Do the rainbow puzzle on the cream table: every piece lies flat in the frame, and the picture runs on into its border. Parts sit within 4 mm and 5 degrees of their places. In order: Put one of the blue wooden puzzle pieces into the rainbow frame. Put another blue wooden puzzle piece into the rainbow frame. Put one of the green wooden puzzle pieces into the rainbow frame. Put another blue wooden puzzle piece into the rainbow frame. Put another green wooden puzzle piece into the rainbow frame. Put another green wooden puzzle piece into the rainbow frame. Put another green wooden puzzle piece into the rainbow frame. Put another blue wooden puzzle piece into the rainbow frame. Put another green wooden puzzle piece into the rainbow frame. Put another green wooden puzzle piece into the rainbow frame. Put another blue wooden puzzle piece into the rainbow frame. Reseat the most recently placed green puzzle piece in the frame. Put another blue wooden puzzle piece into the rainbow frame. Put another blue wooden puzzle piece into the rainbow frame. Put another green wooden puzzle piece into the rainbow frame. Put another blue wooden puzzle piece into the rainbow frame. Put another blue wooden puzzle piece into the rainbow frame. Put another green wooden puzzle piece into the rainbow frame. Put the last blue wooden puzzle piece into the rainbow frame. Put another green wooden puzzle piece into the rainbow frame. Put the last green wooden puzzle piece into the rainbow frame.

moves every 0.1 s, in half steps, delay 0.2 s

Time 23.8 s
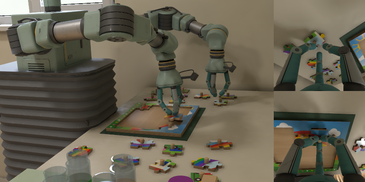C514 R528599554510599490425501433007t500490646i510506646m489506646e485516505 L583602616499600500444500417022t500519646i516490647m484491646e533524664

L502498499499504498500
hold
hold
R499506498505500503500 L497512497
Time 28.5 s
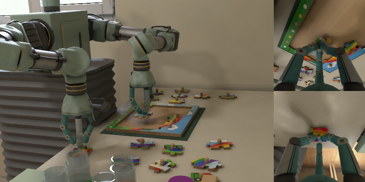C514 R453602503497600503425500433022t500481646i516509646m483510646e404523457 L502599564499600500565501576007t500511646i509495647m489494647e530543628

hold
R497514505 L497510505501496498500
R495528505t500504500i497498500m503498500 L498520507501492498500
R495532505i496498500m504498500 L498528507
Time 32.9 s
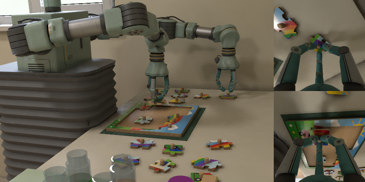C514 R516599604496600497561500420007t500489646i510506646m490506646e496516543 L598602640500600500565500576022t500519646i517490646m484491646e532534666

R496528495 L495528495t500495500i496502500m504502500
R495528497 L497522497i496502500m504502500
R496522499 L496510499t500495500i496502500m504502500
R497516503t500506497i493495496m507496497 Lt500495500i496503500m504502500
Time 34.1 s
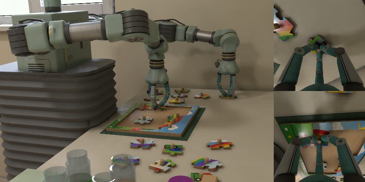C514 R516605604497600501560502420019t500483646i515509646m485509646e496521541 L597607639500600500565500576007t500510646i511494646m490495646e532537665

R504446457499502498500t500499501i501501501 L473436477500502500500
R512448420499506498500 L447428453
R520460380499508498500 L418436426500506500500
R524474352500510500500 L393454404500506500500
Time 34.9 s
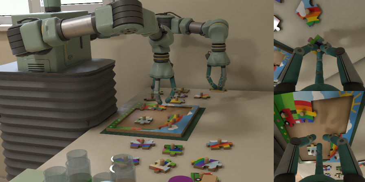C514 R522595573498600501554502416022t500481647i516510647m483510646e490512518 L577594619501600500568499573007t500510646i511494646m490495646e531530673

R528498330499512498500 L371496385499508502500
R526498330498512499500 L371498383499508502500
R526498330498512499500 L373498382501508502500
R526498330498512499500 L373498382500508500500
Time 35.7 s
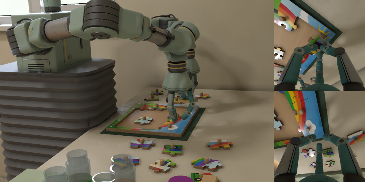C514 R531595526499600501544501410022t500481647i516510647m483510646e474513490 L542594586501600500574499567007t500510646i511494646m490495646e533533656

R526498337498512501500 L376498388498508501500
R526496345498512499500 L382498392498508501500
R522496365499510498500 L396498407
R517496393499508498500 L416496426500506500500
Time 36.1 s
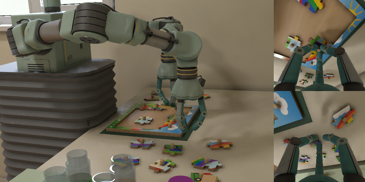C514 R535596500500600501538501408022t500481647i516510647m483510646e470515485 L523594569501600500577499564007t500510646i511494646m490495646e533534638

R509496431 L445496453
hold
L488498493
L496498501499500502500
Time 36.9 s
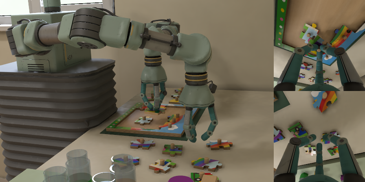C514 R538595486500600501535500406022t500481647i516510647m483510646e469517484 L512594559500600500578500562007t500510646i511494646m490495646e530535626

B491479520
B485463534
Li491506495m511504494 B481451544
L492494492501500498500 B479445549
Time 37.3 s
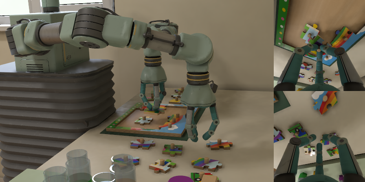C514 R539595487500600500540500408022t500481647i516510647m483510646e469517481 L510595559499600499575501566007t500510646i511494646m490495646e524535626

B479447549
L502500502 B482454543
B486466532
B492481518
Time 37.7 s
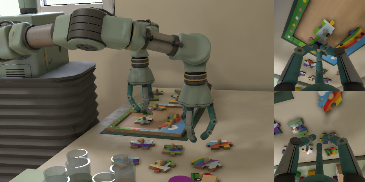C514 R537595486501600501551501414022t500481647i516510647m483510646e471518472 L499594552500600501566499575007t500510646i511494646m490494646e505535623

hold
hold
R500496504
hold
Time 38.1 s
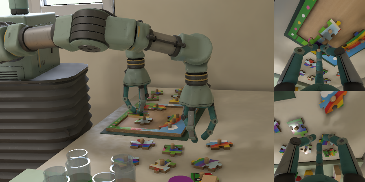C514 R539596487500600500554500416022t500481647i516510647m483510646e472517471 L498595553500600500563500578007t500510646i511494646m490494646e501535623

hold
hold
hold
Li490505494m510506494
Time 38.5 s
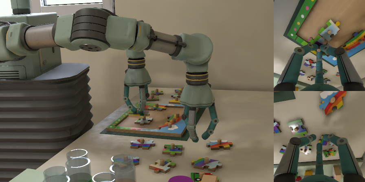C514 R538595486500600501554500416022t500481647i516510647m483510646e471517470 L497594552500600500563500577007t500510646i511494646m490494646e501535622

hold
hold
hold
R498498500
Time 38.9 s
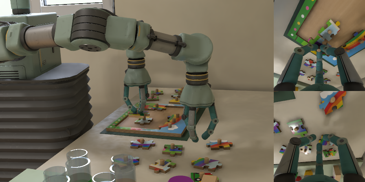C514 R538595487500600501554500416022t500481647i516510647m483510646e472517470 L498594552500600500563500577007t500510646i511494646m490495646e501535622

R499508490500502500500 L496504500
R505518478500506500500 L496512496
R509524457500510500500 L494522494500502500500
R514524441498512500500 L494524494
R516522435498514500500 L496520496
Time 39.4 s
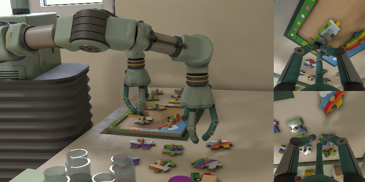C514 R539598484500600501552501415022t500481647i516510647m483510646e472519470 L497596552500600500563500577007t500510646i511494646m490495646e501536621

R514520439498512500500
R509514459
R505506478
R499500492
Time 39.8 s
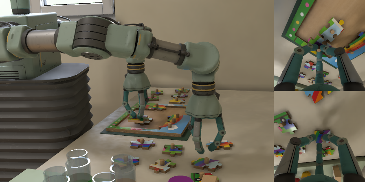C514 R542601475500600500547500412022t500481647i516510647m483510646e473524472 L497599551500600500564500577007t500510646i511494646m490495646e500538621

hold
hold
hold
hold
hold
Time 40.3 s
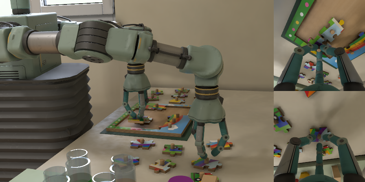C514 R542602473500600500546500411022t500481647i516510647m483510646e473525472 L497599551500600500564500577007t500510646i511494646m490495646e500538621

R494496502
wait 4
R496512502 L498510502502500498500
R496526502t500505500i496497500m503498501 L500522504502500496500
R496530502t500506500i495497500 L500530502
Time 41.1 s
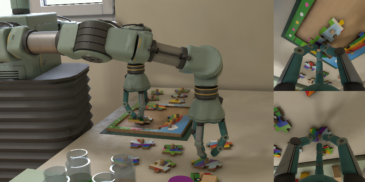C514 R542602473500600500546500411022t500481647i516510647m483510646e473525471 L497599551500600500564500577007t500510646i511494646m490495646e500538621

R496522502t500506500i495497500m504498500 L500530502
Rt500506500i495497500m505497500 L498522502502502498500
Rt500506500i495497500m505497500 L496516502t500494497i493504496m508504496
Rt500506500i495497500m505497500 L496510502t500498499i497501499m503501499
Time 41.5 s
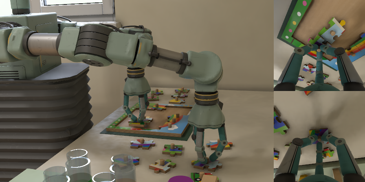C514 R542606473500600500546500411012t500487647i512507647m486508647e473528472 L497603551502600501564498577007t500510646i511494646m490495646e500541620

R496494502500502500500t500503498i495497497m504498497 L498508500500500500500t500501500i501500500m499500500
R496478504t500506496i491495494m508495494 Lt500502500i502499500m498499500
R495460508500506500500t500509494i487493491m512493492 Lt500503500i503498500m497499500
R490442529500526500500i488493492 L498496502t500504500i503498500m496498500
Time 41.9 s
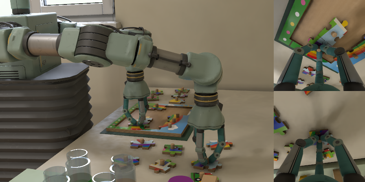C514 R542606473500600500546500411008t500490648i510506648m488507648e473527472 L497605551502600502564497576009t500512646i512493646m489494646e500542620

R481438551500550500500 L498488504t500506500i505496500m494496500
R473450580500578500500 L501472508500502500500i505496501m493496501
R466466598500596500500t500508496i489494494 L507456520500504500500i503498501m496497501
R463482609500608500500 L521452551500512500500i500500501m499499501
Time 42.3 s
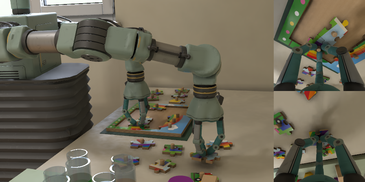C514 R541599477500600500533500405006t500490646i509506647m488507647e472521470 L497605551502600502564497577019t500517646i516491646m485492646e500541620

R461490613500614500500 L538456588498518500500i499501500
R461494615500616500500 L554470623498526500500m501501500
R463494617500616500500 L565480646498532500500
R463496617500616500500 L570490660500534502500
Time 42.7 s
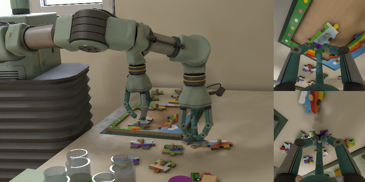C514 R536597493500600500479500402006t500490646i509506647m488507647e471517470 L501599558502600502569497573023t500519646i517490647m483490647e501536630

R461496615500616500500 L573494664500536502500
R461498613500616500500 L573496664500536502500
R461498613500616500500 L573496664500536500500
R461498613500616500500 L573498664500536500500
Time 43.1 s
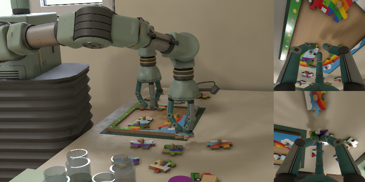C514 R530596512500600500422500437006t500490646i509506647m488507647e474516474 L513597585501600501582499557022t500519646i517490647m483491647e497532653

R461496613502616500500 L573498664500536500500
R461496613502616500500 L572498662500536500500
R461496613502616500500 L572496662500536500500
R463498611500616502500 L572498662500538500500
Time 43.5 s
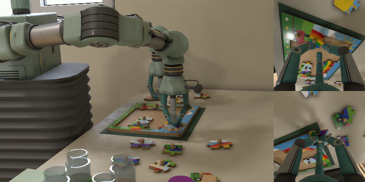C514 R524596529500600500400500491006t500490646i509506647m488507647e477517480 L524597609501600500591499541022t500519646i517490647m483491647e490529671

R463498613500616502500 L574498662500538500500
R463502609500614500500 L572504660500536500500
R465504604500610500500 L568510652500534500500
R468510588500594500500 L556520629500530500500
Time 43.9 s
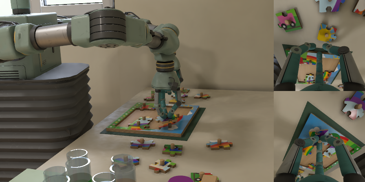C514 R519596546500600500413500549006t500490646i509506647m488507647e481519489 L536598634500600499597500523022t500519646i517490647m483491647e484527681

R474512570500576500500 L542524598502524500500
R483510543502548500500 L526522560
R489506523 L512512531
hold
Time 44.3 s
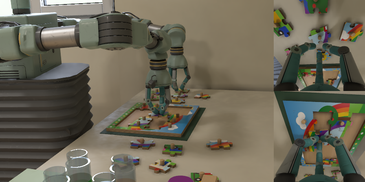C514 R515598558500600500440500580006t500490646i509506647m488507647e484523497 L543601650499600499599501511022t500519646i517490647m483491647e482528683

R496498502500504500500
hold
hold
hold
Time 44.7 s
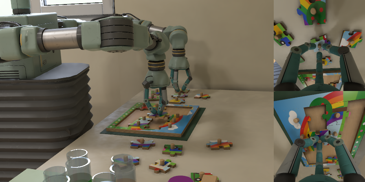C514 R515599560499600500446499584006t500490646i509506647m488507647e484524498 L545602653500600500600500509022t500519646i517490647m483491647e482529683

hold
hold
R500498496 L496496496
R500498494 L496494492
hold
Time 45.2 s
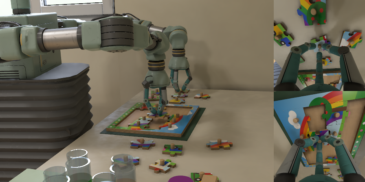C514 R515599560499600500446500584006t500490646i509506647m488507647e484523498 L545602653500600500600500509022t500519646i517490647m483491647e482529683

hold
R498498496 L498496496
hold
hold
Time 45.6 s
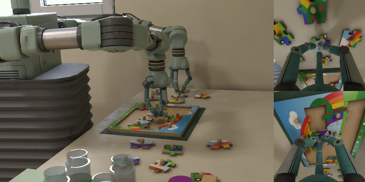C514 R515599559499600500446500584006t500490646i509506647m488507647e484523498 L544602652500600500600500509022t500519646i517490647m483491647e482529683

R498510496500502498500 L498514498
R498522494 L498528498t500497500i497502500m504502500
R496528494500504498500 L498530498t500496500i496502500m505503500
R496528496 L498522498t500496500i496502500
R496522498500500498500 Lt500496500i496502500m505503500
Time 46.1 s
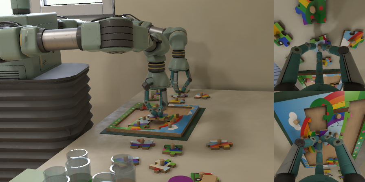C514 R515602559500600500447500585006t500490646i509506647m488507647e484525497 L544606652500600500600500509016t500516646i514492647m487492647e482530683

R498516498t500506497i491496495m509495495 Lt500496500i496503500m505503500
R498510498t500502499i497498499m503498499 Lt500496500i496503500m505503500
R498508498t500499500i501500500m499500500 L496496500t500499500i499501499m502501499
Rt500498500i502501500m498501500 L496480500t500497498i495503497m506503496
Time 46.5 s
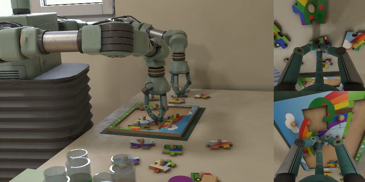C514 R515605558501600500447501585008t500490647i510506647m488507647e484527497 L544606652500600500600500509009t500512647i512494647m490495648e482531682

R498500498t500497500i503502500m497502500 L494464494500498500500t500494497i491505495m510505494
R498496498t500496500i504502500m497502500 L484446473500484500500t500492496i488506494m512506493
R498488498t500493500i507504500m494504500 L470440446500466500500t500492496
R497472492i507504500m494503500 L452448411500444500500
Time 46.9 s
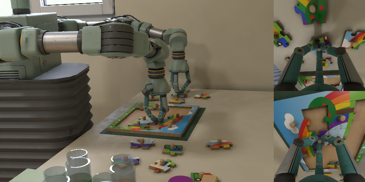C514 R515605558501600500447501585013t500487647i512507647m486508647e484528497 L544603652500600500599500510007t500512646i511494646m491495647e482529683

R501456478i503502500m498501500 L439462386500428500500
R504452442m501499500 L430478370500418500500i489506494
R510456401i499499500e475466427 L425488364500412500500m511506494
R515470361e464474402 L423494361500410500500
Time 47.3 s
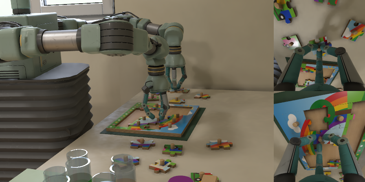C514 R515601556501600500447501585024t500481647i517510647m482510647e483524495 L536597637500600500591500541007t500512646i511494646m491495647e483527682

R518482337e455478393 L423496361500410500500
R519492324500498502500 L423496361500410500500
R519496320 L423498361498410500500
R517502325 L425500366498412500500
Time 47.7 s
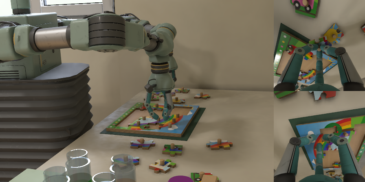C514 R518597531500600500447500585022t500481647i516509647m483510647e477520479 L524596614500600500559499581007t500512646i511494646m491495647e487530675

R515510331 L430504374498416500500
R513520357 L441508394500428500500
R511528387 L453512415500444500500
R506524430 L469510446500464500500
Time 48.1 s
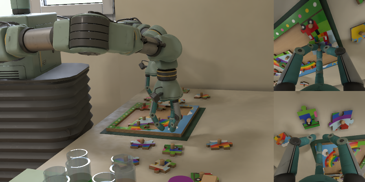C514 R521598508500600500446500584022t500481647i516509647m483510647e468521465 L515597597501600500525500597007t500512646i511494646m491495647e493536664

L482506473498480500500
hold
hold
L498498500
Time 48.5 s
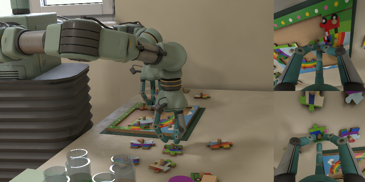C514 R522602499500600500446500584022t500481647i516509647m483510647e466523461 L511599590500600500509500600007t500512646i511494646m491495647e495539659

hold
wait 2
R498496504 L500498502
L500498504
hold
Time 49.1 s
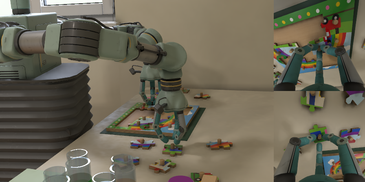C514 R522602500500600500446500584022t500481647i516509647m483510647e466523461 L511599590500600500509500600007t500512646i511494646m491495647e495539658

hold
R498498502
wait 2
R498514502 L498510500
R498528502t500505500i496498500m504498500 L498522502
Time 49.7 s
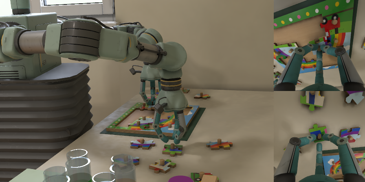C514 R522602500500600500446500584022t500481647i516509647m483510647e466523462 L512599590500600500509500600007t500512646i511494646m491495647e495539659

R496530502 L498530502500498500500
R496524500t500505500i496498500m505498500 L500528500
Rt500505500i495497500m505497500 L498522500
Rt500505500m505497500 L498516500t500494497i492504495m508504495
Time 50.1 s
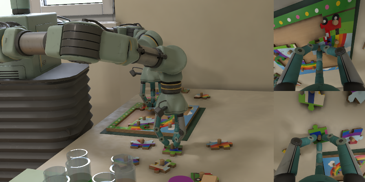C514 R522606500500600500446500584014t500486647i513508647m487508647e466525462 L512603590500600500508500600007t500512646i511494646m491495647e495541659

Rt500506500i495497500m505497500 L498510500t500498499i497502499m503502499
R498496502t500502498i497498498m503498498 L498508500t500501500i501500500m499500500
R498480502t500505496i493496495m507496495 Lt500502500i502499500m498499500
R495462508500496500500t500508495i489494493m511494493 L498500500t500503500i503498500m497498500
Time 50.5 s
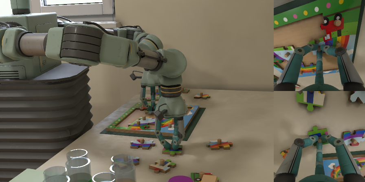C514 R522606500500600500446500584008t500489648i511506648m489506648e466525462 L512605590500600500508500600009t500513646i512494647m490495647e494543659

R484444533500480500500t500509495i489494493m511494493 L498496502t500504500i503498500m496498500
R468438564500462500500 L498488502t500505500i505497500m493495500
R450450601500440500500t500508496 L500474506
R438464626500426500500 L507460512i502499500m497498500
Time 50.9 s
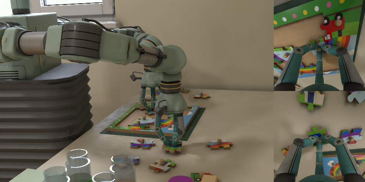C514 R520601503500600500440500580007t500489646i510506646m490506646e466522462 L512605590500600500508500600017t500517646i515492647m486493647e494543659

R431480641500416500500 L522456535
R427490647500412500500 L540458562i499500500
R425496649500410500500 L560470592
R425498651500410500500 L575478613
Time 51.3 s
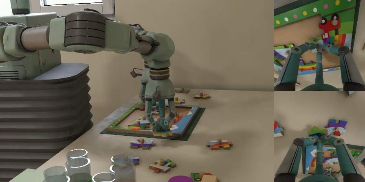C514 R511596523500600500413500550000t500492644i506504644m494504644e471517469 L514600594500600500508500600023t500519646i517491647m483490647e494539661

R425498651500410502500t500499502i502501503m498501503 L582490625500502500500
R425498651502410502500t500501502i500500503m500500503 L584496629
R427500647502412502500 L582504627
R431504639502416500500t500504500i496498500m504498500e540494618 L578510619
